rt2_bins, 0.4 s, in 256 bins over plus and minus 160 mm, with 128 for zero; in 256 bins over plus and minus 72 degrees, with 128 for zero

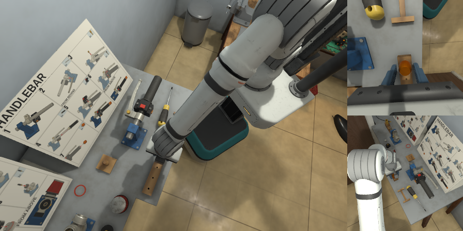R 577 91 34, 1 1 -100, -62 78 0, 42. Camera 685 174 745, -30 -26 -92, -85 52 13

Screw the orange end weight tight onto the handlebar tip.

0 128 128 128 128 128 128 255
